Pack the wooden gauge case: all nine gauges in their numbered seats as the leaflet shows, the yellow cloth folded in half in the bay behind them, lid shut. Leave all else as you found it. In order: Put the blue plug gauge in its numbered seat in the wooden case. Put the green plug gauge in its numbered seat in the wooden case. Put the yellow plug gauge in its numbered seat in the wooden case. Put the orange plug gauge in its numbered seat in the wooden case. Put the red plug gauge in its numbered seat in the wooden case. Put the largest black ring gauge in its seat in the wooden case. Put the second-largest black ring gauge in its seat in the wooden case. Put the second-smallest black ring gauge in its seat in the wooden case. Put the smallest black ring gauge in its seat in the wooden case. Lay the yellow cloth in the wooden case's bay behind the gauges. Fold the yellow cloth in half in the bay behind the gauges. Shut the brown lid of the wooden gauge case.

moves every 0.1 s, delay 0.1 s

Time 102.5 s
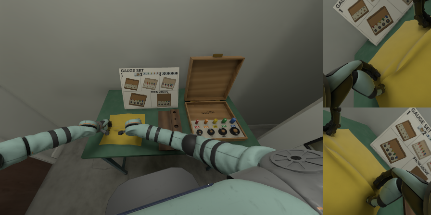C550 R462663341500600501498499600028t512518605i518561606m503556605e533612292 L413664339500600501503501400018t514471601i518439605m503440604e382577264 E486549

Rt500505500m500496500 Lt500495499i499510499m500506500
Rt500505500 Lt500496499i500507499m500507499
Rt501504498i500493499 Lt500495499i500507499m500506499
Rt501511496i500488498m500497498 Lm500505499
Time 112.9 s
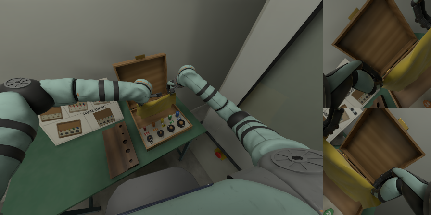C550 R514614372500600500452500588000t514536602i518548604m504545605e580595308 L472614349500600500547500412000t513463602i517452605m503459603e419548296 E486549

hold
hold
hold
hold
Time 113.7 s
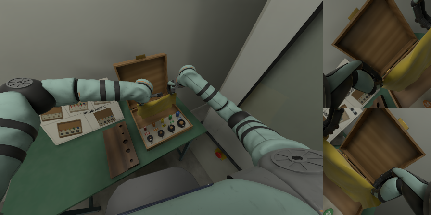C550 R515614372500600500452500588000t514536602i518548604m504545605e581595308 L473614349500600500547500412000t513463602i517452605m503459603e420548296 E486549

hold
hold
hold
hold
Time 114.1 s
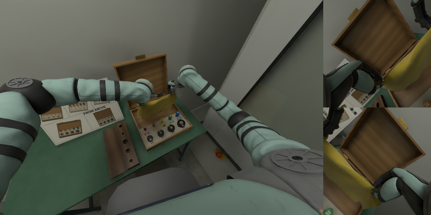C550 R514614372500600500452500588000t514536602i518548604m504545605e580595308 L473614349500600500547500412000t513463602i517452605m503459603e419548296 E486549

hold
hold
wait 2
R502504493501500501500 L503504492501500501500
R504511488503501501500 L506511485503500501500
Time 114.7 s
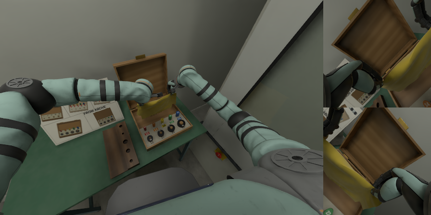C550 R515614372500600500452500588000t514536602i518548604m504545605e580595308 L473614349500600500547500412000t513463602i517452605m503459603e419548296 E486549

R506515486505501502500 L507515482504500501500
R506519486505500502500 L507517482504501502500
R503521490505500503500 L505520487505501503500
R500522497506500503500 L502523494506500503500t502489496
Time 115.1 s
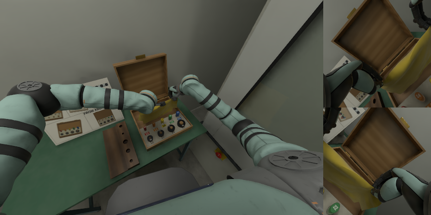C550 R517621367497600506453494588000t514536602i518548604m504545605e585601301 L476620343498600505547506412000t513463602i517452605m503459603e421552297 E486549

R496521505505500502500 L497523504505500503500
R493520511503500502500 L492520512504500502500
R491519513502500501500 L490518515t502489495m500501500
R491517514 L489517516501500500500
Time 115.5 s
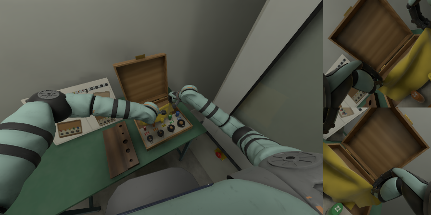C550 R515631369493599512454486587000t514536602i518548604m504545605e584606296 L475631345493599513546514412000t513462602i517452605m503459603e424559297 E486549

R491516514501500501500 L490517516501500500500
R491515514 L490516516502500500500t502488495
R491516514502500500500 L490516516
R491516514 L490517516i500512496
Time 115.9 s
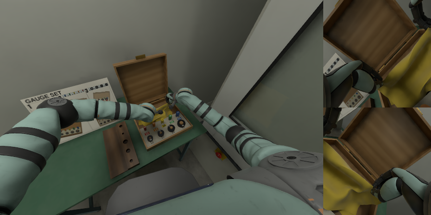C550 R512640376492599513454485587000t514536602i518548604m504545605e579607298 L471639353493599514546516413000t513462602i517452605m503459603e425565296 E486549

R491516514 L490516517501500500500m501502499e509510499
R491515514501500501500 L490516517i499513495
R492516514 L490516516502500500500i499510496
R491516515 L490516516
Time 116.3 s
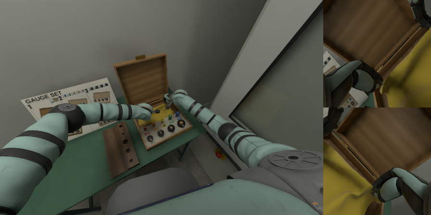C550 R508648383492599515454483587000t514536602i518548604m504545605e572606301 L467648361492599514546516413000t513459601i518455605m504459603e429571295 E486549

R491515515502501500500 L490516517
R491515514502501501500 L490516517502500501500
R492513513502500501500 L491514514
R494510510 L493511511502501500500
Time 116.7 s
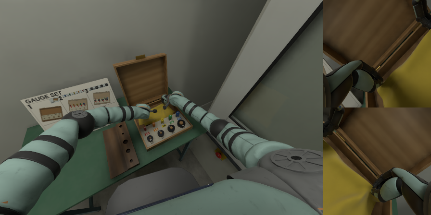C550 R505656390491598516454482587000t514536602i518548604m504545605e563604305 L462656369491598516546518413000t513459601i518455605m504459603e435578293 E486549

R497504505 L496505506
R498499500501500500500 L498500501501500500500
hold
hold
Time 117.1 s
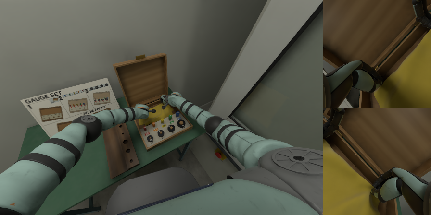C550 R503659394491598517454480587000t514536602i518548604m504545605e558603307 L461660372491598517546520413000t513459601i518455605m504459603e438581292 E486549

hold
hold
L499498498
hold
L499498498
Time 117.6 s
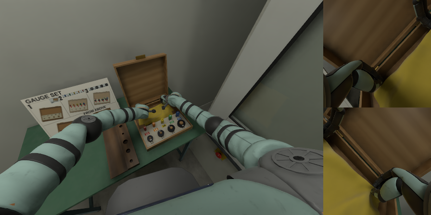C550 R503659394491598518454480587000t514536602i518548604m504545605e558603307 L460659372491598518546520413000t513459601i518455605m504459603e438581292 E486549

hold
hold
Rt501508497i500494498m500497498 L499497498t501494497i499508496m499500500
R500497498t500496500i500504500m500507500 L500497497t500507502i500496500m499491502
R501496497t499481503i500514502m500517501 L500497497t500523503i500486500m500481502
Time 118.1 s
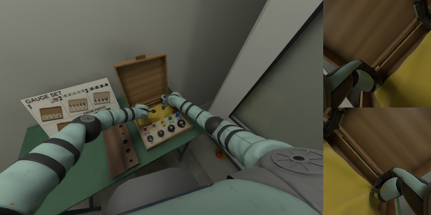C550 R503659394491598518454480587000t514536602i518548604m504546605e558603307 L460659372491598518546520413000t513459601i518455605m504458603e438581292 E486549

R501495497t499476503i500518502m500515501 L501496496t500525503i500484501m499477502
R501491496t499479502i500515501m500514501 L501491496t500523502i499482501m500484501
R501485495t500489500i500507500m500511500 L501484496m500485501
R502479494m500506500 L503474492e485480507
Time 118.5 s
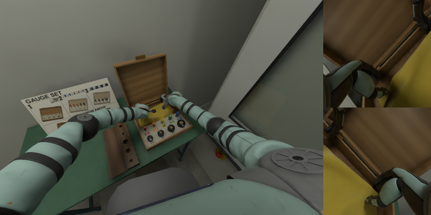C550 R503657393491598518454480587037t513515605i518566606m504563606e560603306 L461657371491598518546520413034t513484605i518437606m503437605e436579293 E486549

R503474492 L505467487500501500500m500497500e482473508
R508473489498500499500 L506473485499506500500
R514474487495500498500 L506482486498511501500m500501500
R518482486492500496500 L505489489497514501500
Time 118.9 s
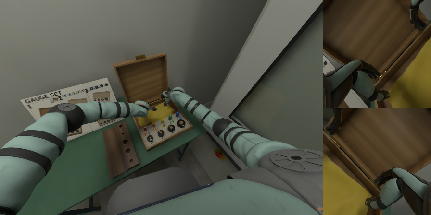C550 R507646389492598516454482587042t513512604i518566606m504567605e567604305 L463645366492598518540520411043t513488605i517433606m503432605e428569295 E486549

R520488487490500494500 L503494492497517500500
R518492490490500494500 L503495493497518500500
R513495493492500496500 L503495493497518501500
R507496496 L503496492497518501500
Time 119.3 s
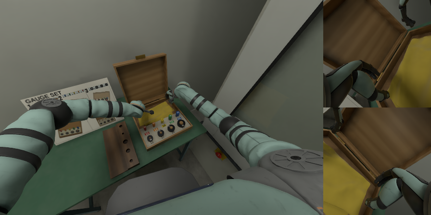C550 R515642384499600503453497588042t513512604i518566606m504567605e573601305 L466643363495599516516516403043t513488605i517433606m503433605e421565295 E486549

L503496491497518500500e490488499
L503496490497518500500
L504496490497518500500
L504496491497518500500
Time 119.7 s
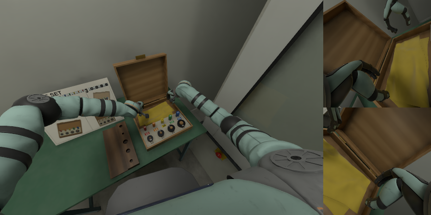C550 R516641383500600500453500588042t513512604i518566606m504567605e575601306 L467642359497599512488512401043t513488605i517433606m503433605e416560294 E486549

L505496491497518500500
L505496490497518500500
L505496491497518501500
L504496491497518501500e508482504
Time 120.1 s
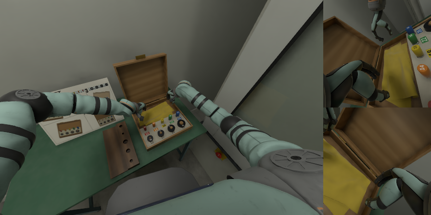C550 R516641383500600500453500588042t513512604i518566606m504567605e575601306 L470641356500600509464508407043t513488605i517433606m503433605e413555294 E486549

L504496490497518500500e510480504
L505496490497518500500e516478505
L505496491497518500500
L505496491497518501500
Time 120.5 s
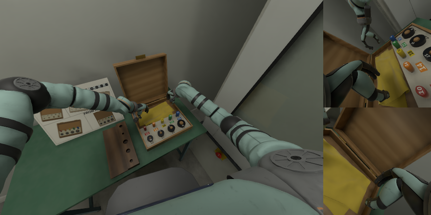C550 R516641383500600500453500588042t513512604i518566606m504567605e575601306 L472640351501600505437504423043t513488605i517433606m503433605e417547295 E486549

L505496490497517501500
L503496491497514501500
L502497493498511500500
L501498496499506500500
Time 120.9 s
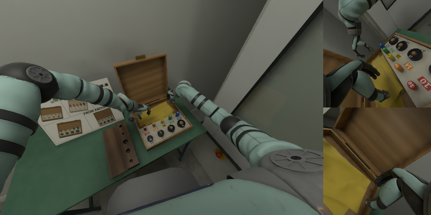C550 R516641383500600500453500588042t513512604i518566606m504567605e574601306 L474639348500600501420500440043t513488605i517433606m503433605e426539297 E486549

hold
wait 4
L500499498
hold
L500499498
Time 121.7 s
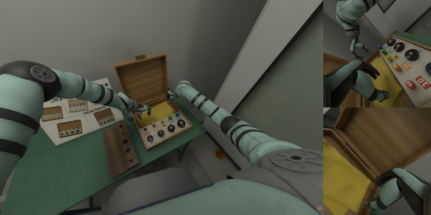C550 R516641383500600500453500588042t513512604i518566606m504567605e574601306 L474639347500600500418500443043t513488605i517433606m503433605e428539297 E486549

hold
hold
R499499498500497500500 L499500500500496500500t500502500i500497500m500498500
R499501498500494500500 L498502502500490500500t500504500i500496500m500497500
R500502498500491500500 L497504503500486500500m500497500
